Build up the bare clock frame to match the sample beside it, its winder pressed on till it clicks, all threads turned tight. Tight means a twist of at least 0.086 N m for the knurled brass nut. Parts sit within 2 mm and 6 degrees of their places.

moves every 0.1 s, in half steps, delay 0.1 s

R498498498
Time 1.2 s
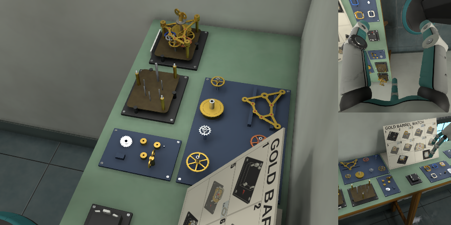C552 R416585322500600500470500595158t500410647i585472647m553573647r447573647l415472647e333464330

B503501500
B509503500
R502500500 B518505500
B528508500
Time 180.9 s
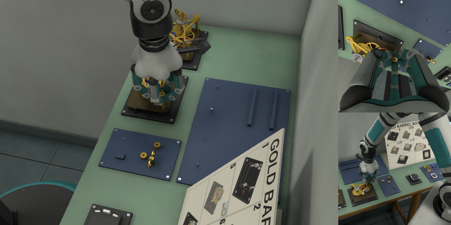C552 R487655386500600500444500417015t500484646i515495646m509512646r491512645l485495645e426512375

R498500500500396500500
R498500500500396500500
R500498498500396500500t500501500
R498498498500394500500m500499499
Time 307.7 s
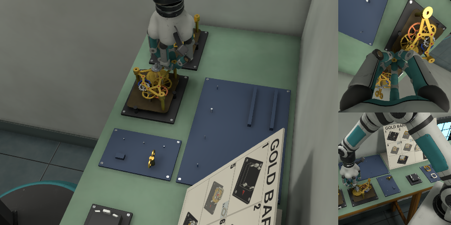C552 R495655412500600500424500565010t500487646i512497645m505511646r492511646l486495646e430518387

R498498498500508500500t500512493i484504490m493485490r510487490l517506489
R498496498500544500500
R498496496500584500500t500510495i488503493m495488493r508489492l513505492
R498498496500602500500t500509495m496489494r506490493l512504493
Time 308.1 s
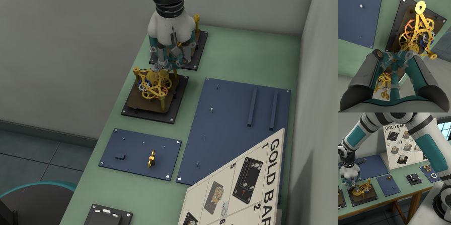C552 R495655412500600500448500586009t500487646i511496645m506510646r493511646l487496646e430518387

R498498496500604500500t500511494i486504492m494487492r507487492l515505491
R498498496500604500500t500512493i484505490m492485490r508485490l517505490
R498498496500606500500
R498498496500606500500
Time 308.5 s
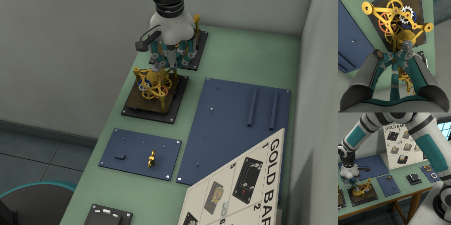C552 R495656412500600500524500597009t500488646i511496645m507510646r493511646l487496646e430518387

R498498496500606500500r508484490
R498498496500606500500
R498498496500604500500
R496498496500604500500
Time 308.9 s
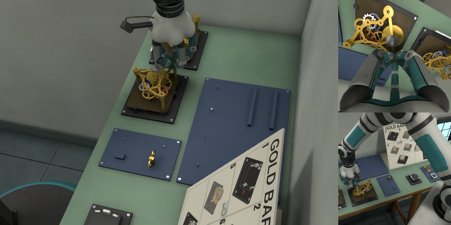C552 R495656412500600500586500551009t500487646i512496646m507510646r493511646l487496646e430518387

R496498496500606500500m491486490r506485490l515504491
R496498496500606500500
R496498496500604500500
R496498496500604500500
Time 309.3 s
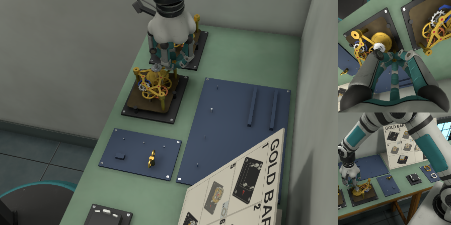C552 R495656412500600500594500466009t500487646i512496646m507510646r493511646l488496646e430518387

R496498496500606500500
R496498496500606500500
R496498496502606500500
R496498496502606500500
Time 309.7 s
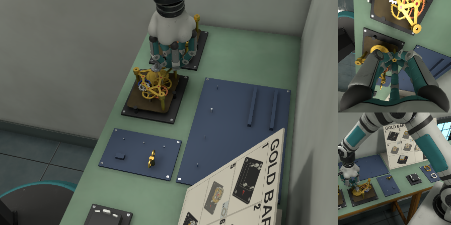C552 R495656412500600500550500413009t500487646i512496646m507510646r493511646l488496646e430518387

R496498496500604500500
R496498496500604500500r505485491l514505491
R496498498500606500500
R496498498500606500500
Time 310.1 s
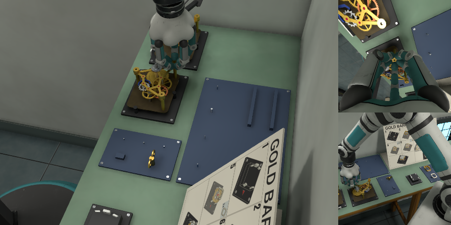C552 R495656412500600500474500403009t500487646i512497646m506510646r493510645l487495646e430518387

R496498498500604500500
R496498498500602500500
R496498498500570500500t500513492i483503489
R498498498500528500500
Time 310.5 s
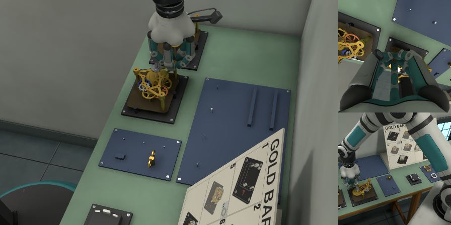C552 R495656412500600500419500442009t500487646i512496646m506510646r492510645l487495646e430518387

Rm492487491l515506490
Rt500512493i485503491m493489492r505487492l514505491
Rt500508496i490502495m496493496r502492496l509503495
Rt500503498i496501498m498497498r501496498l504501498
Rt500500499i500501500m500499500r500500499l501500500
Rt500500499m501500500r500500499l499500500
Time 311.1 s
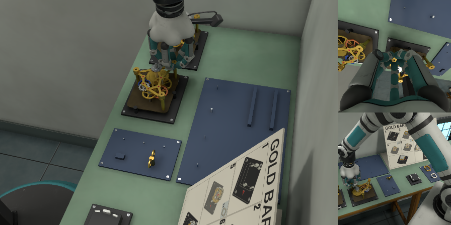C552 R495655412500600500418500443012t500485646i513495646m507511646r492511646l486495647e430518387

Rt500500499i500500499m501501500r499500500
Rt500499500i500500499r499501500l499500499
Rt500498500i502499499m501502499r499502500l498499499
Rt500494500i506498500m505506500r496505500l494498500
Ri508498500m506507500
R498498498i506499501r497504501l496499501
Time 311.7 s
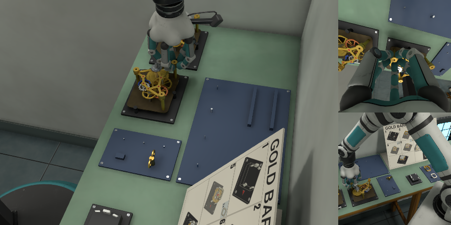C552 R495656412500600500418500443023t500480646i518493646m511515646r489515646l481493646e430518387

R498498498500498500500m502502501
R498496498500466500500r499502501
R498496498500424500500r499503501
R498496496500400500500
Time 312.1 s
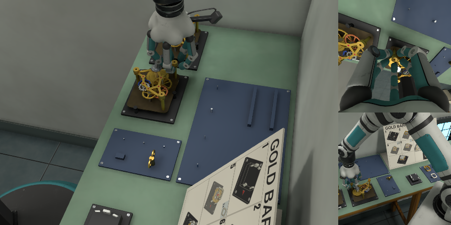C552 R495655412500600500436500423026t500478646i521493646m513518647r487515646l479493647e430518387

R498498496500394500500
R498498498502396500500
R498498498500396500500r500500501
R500498496500396500500r500499500
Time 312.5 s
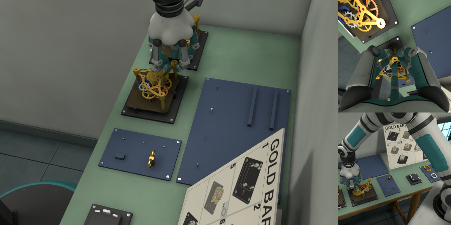C552 R495655412500600500510500400028t500478646i521493646m513518647r487519647l479493647e429518387

R500498498500396500500
R498500498500396500500t500502500i498501500m499499500r501498499l502501500
R496502498500394500500t500502499i495501498m497496498r504495497l504503498
R498500498500410500500t500506497i490503495m494491495r507491495l509504495
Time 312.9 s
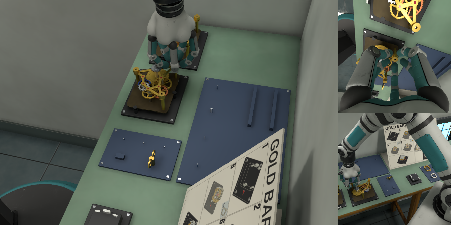C552 R495655412500600500578500437024t500480646i519494646m512516646r488516646l481494646e430518387

R500498498500452500500t500510495i485505492m491487492r510487492l515505492
Rt500499502i502500502m501501502r498502502l498499502
Rt500498503i507498503m504505503r496506503l493498504
Rt500497501i500501500m500499500r500501501l499500501
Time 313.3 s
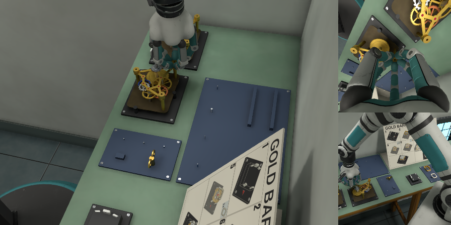C552 R495655412500600500589500455018t500483646i517495645m510514645r490513645l485495645e430518387

Rt500506497i489503495m493491495r507491495l510504495
Rt500511494i482506490m489485490r511485490l518506490
Rt500499502i505498502m502503502r497504502l496499502
Rt500496502i501500501m500500501r499501501l499500501
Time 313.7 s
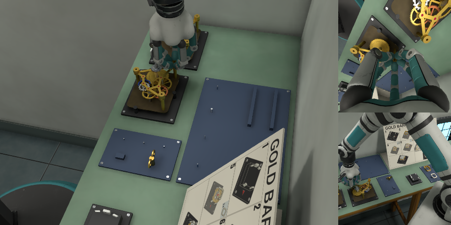C552 R495655412500600500589500455011t500486644i514495644m508511645r492511644l488496644e430518387

Rt500502499i494503497m496494496r504495497l506503497
Rt500509495i486505492m491487491r509488492l514505492
Rt500509494i486505491m490487490r509488491l514504491
Rt500505497i489504493m492490492r506491493l510504493
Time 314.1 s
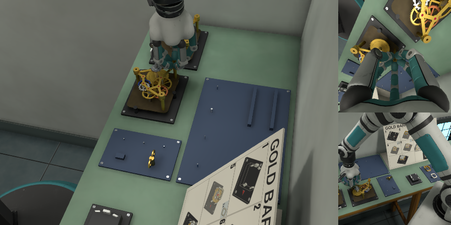C552 R495656412500600500589500455010t500487643i513495644m508511644r493510643l489496644e430518387

Ri489505493
Rm492489492r507491493
Rt500505497i488505493l511505493
hold
Rt500506497i488506492r508490493
Rm492488492
R498498498500516500500i487506491m492488491l512505492
R498498498500556500500i487506492r508489492
R498498498500590500500m491488491
R498498498502602500500
